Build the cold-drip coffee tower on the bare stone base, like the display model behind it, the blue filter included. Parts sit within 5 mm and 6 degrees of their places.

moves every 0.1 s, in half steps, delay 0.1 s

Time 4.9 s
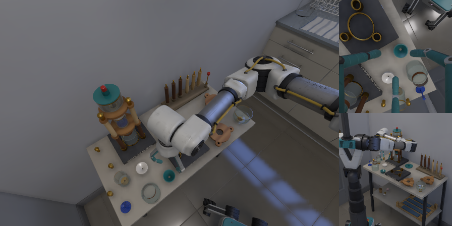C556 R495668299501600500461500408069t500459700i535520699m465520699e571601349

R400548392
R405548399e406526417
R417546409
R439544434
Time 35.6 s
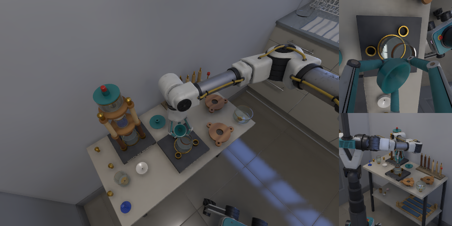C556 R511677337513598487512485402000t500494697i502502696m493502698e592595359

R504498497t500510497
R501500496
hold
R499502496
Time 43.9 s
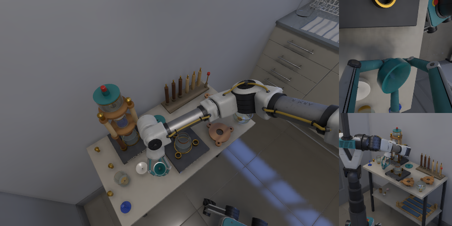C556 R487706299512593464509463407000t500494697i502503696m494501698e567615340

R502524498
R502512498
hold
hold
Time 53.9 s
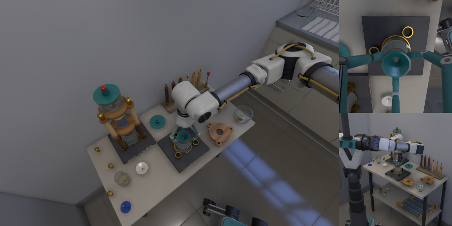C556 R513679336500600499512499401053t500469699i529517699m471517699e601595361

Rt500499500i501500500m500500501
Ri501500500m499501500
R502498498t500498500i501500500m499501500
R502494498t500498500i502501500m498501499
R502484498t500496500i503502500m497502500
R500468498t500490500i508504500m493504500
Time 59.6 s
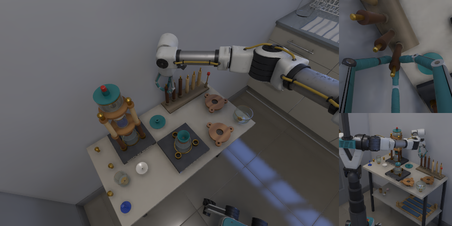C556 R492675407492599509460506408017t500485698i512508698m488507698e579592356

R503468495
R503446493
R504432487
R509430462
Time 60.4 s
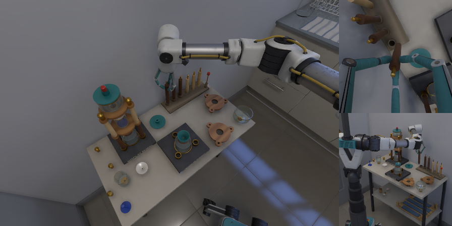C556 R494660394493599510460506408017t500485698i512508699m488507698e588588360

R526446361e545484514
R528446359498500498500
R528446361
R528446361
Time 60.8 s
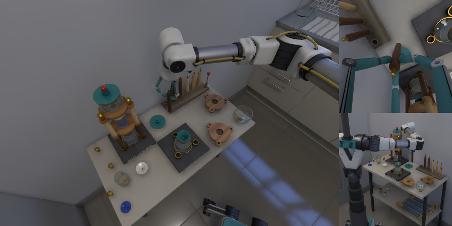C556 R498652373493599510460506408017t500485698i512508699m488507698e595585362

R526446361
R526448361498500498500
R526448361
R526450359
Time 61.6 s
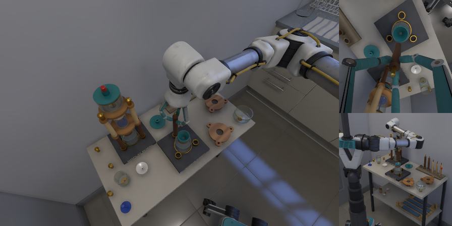C556 R505639331493599509460506409017t500485698i512508699m488507698e592584362

R514582420
R510608452496500499500
R507614472
R504596487
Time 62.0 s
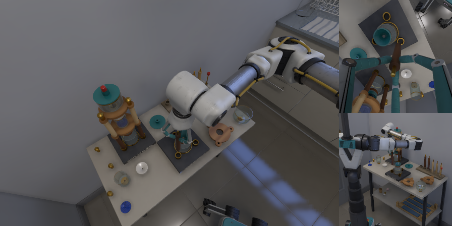C556 R507654321494600507460505408017t500485698i512508699m488507698e590591360

R503572493
R502540498
hold
hold
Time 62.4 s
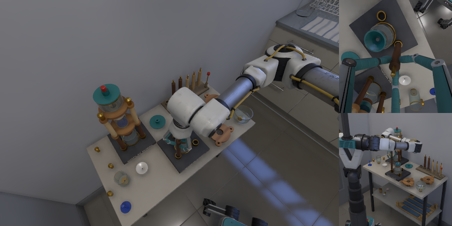C556 R507663320494600507460504408017t500485698i512508699m488507698e591594359

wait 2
R501498496
R501502496t500511497i485489494
R501506496502500502500
R503510495
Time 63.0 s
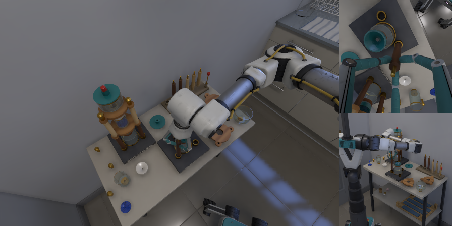C556 R507664320494600507460504408017t500484699i513507699m488507698e592595359

R504512497503500504500
R502514498
R502514498
R501514496
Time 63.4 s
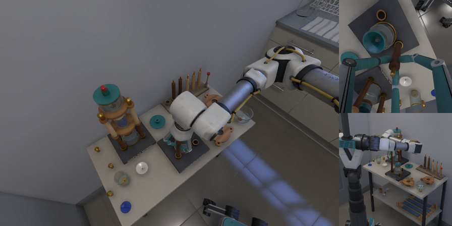C556 R507666320493599508460504408017t500484699i513507699m488507698e592596359

R501512496
R502512498
R502512498
R502512498
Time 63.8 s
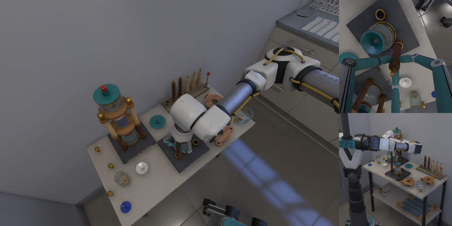C556 R507669320492599508460504408017t500484699i513507699m488507698e593597359

R502512498
R502512498
R502512498
R500512498
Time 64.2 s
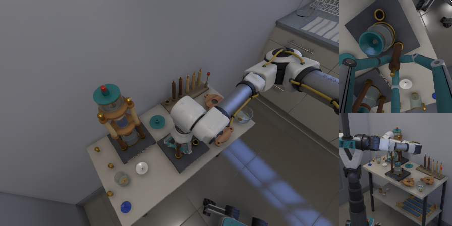C556 R507671320493599508460504408017t500484699i513507699m488507698e593598359

hold
R499504496
hold
hold
R502500498
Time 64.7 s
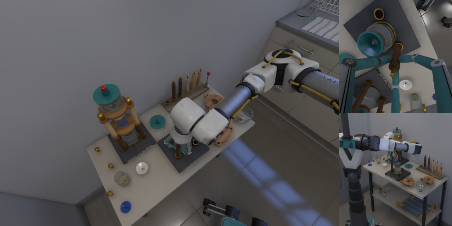C556 R507672320492599508460504408017t500484699i513507698m488507698e593598358

hold
Rt500511496i486491494m513491494
Rt500505499i493496498m506496498
R502498498t500499500i500500501m500500501
Ri501500500m499501500
Rt500498500i501501500m499501500
Rt500498500i502501499m498501499
R502496498t500497500i503501500m497502500
R502486498t500494500i507504500m494504500
R502472498m494503501e503482508
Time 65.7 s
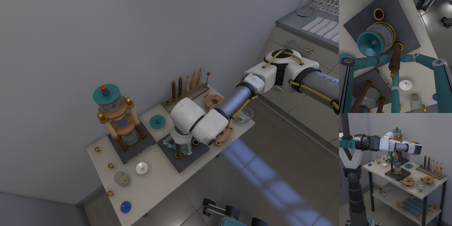C556 R507672320492599508460504408025t500480699i516509699m484509699e593598359

R502450498
R502428498t500498501m498501501
R500416500m499501500
R501412504
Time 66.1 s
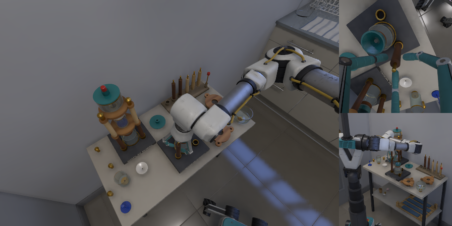C556 R507665321492599508460504408037t500475699i521512699m479512700e592594360

R499428527t500501500i500500501
R498446557
R496466594
R494474625
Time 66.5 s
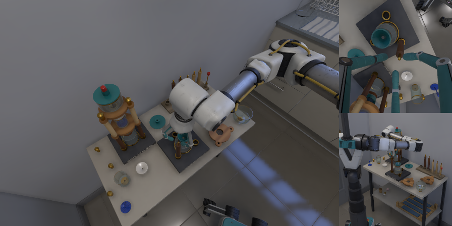C556 R507654326492599508460504408037t500475700i522512700m478513699e595589361

R493478641
R492480650
R493484654502500500500e532476509
R493488654
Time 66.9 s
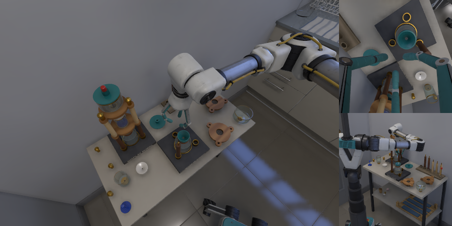C556 R506651347493599507460504408037t500475700i522512700m478513699e601586363

R493492656
R491496654
R491502654
R493506654504500501500
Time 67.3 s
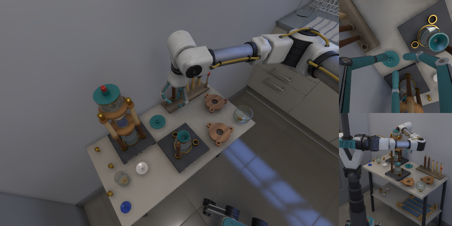C556 R504650372493599508460504408037t500475700i521512700m478513699e601584363

R493510654
R493512654
R493514645e448496491
R495516631e439496488
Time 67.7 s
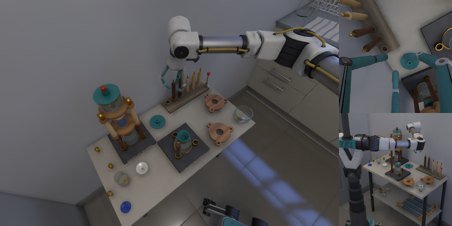C556 R503652397493599508460505408037t500475700i521512700m478513699e595584362

R495520600
R499526565
R500524533
R502516512
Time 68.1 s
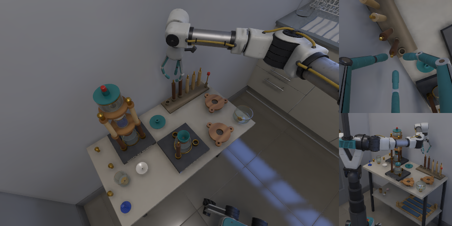C556 R502656413493599509460505408037t500475700i521512700m478513699e589584361

hold
hold
hold
R501498496
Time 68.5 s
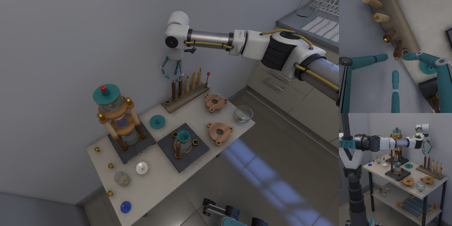C556 R502658414493599509460506408037t500475700i521512700m478513699e589585361

R499506496
R499518496502500500500
R497536496
R500552498
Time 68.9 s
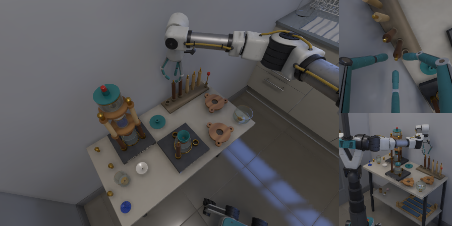C556 R502661414493599510460506408037t500475700i521512700m478513699e588586361

R502562498
R502566498t500503500i497498500m502499500
R501556496t500509500i492496500m507496500
R501544496t500506500i495497500m510494500
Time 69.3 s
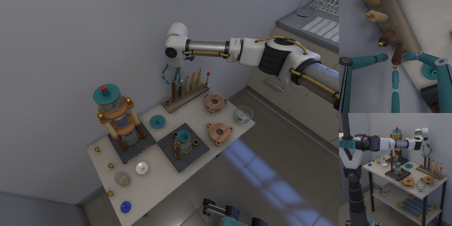C556 R502671414493599510460506408030t500479700i518510700m481511699e587590359

R501526496t500506500i495497500m504498501
Rt500504500i496498500m504498500
Rt500506498i493496498m504497498
Rt500510496i487493495m512493495
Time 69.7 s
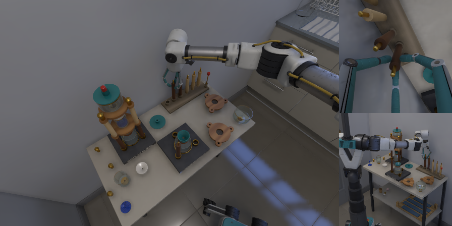C556 R502675414493599510460506408019t500485700i514508700m486508700e586591359

Rt500512495i484490493m515491493
Ri484490493m516491494
Rt500512496i483490493m516491493
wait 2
R502484498
R501468496
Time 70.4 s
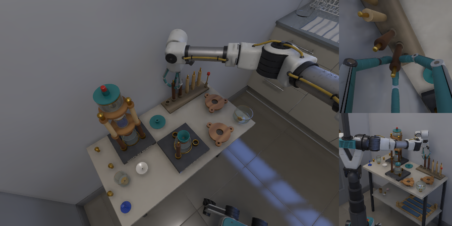C556 R502675414493599510460506408017t500486699i513508699m487507699e586591359

R501448494
R502434487
R502436467
R504444440
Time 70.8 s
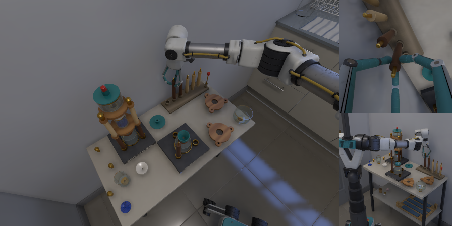C556 R502668414493599510460506408017t500486699i513508699m487507699e588589360

R506454408498500498500e541484513
R508458383m517492494
R507460367
R507464359
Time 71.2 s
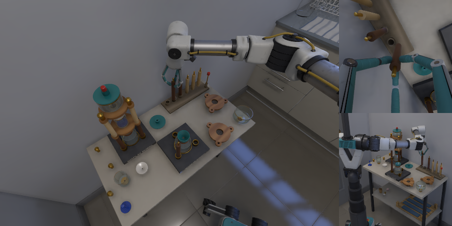C556 R502661400493599510460506408017t500486699i513508699m487508699e596586362

R507472357
R507478357498500498500
R507486357
R507494357496500499500
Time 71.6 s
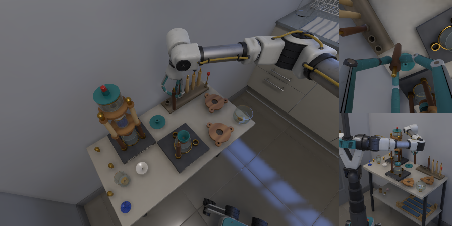C556 R503657378493599510460506408017t500486699i513508699m487508699e600586363

R507500359e498506498
R507506367
R505514389498500498500
R504524418
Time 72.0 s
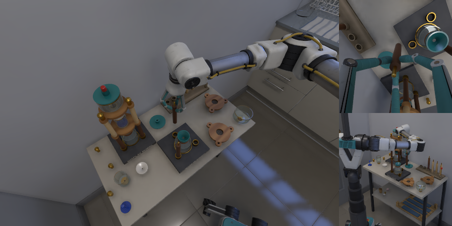C556 R503657357494599509460505408017t500486699i513508699m487508699e599588363

R503532451
R504534475
R502526489
R501514496498498500500
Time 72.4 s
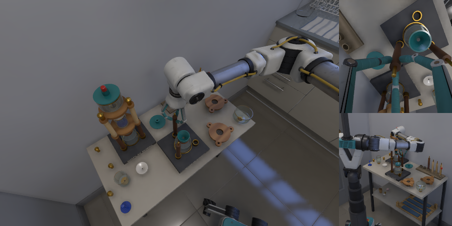C556 R504662349494600508460505408017t500486699i513508699m487508699e598590362

hold
R502498498
R502496498500500500500
hold
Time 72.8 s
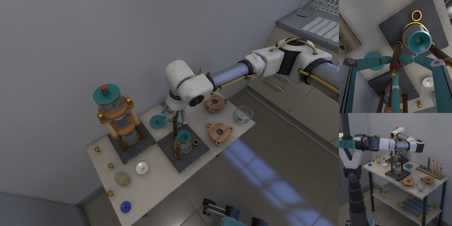C556 R504663349494600507461504408017t500486699i513508699m487508699e598590362

hold
R502502498
R502506498500500502500t500511497i482491493m517492494
R504512499
R502512500
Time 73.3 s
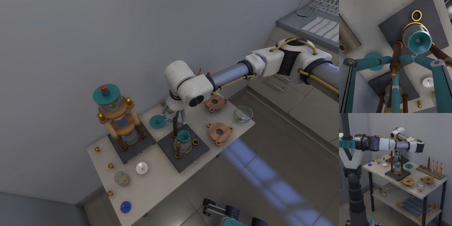C556 R504664349494600507461504408017t500486699i513508699m487508699e598591362

R502512498498500502500
R502512498
R502512498
R502512498
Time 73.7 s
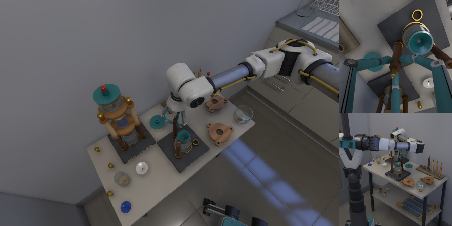C556 R504667349493600506461503408017t500486699i513508699m487508699e599592362

R501512496
R499512496
R501512496
R502512498
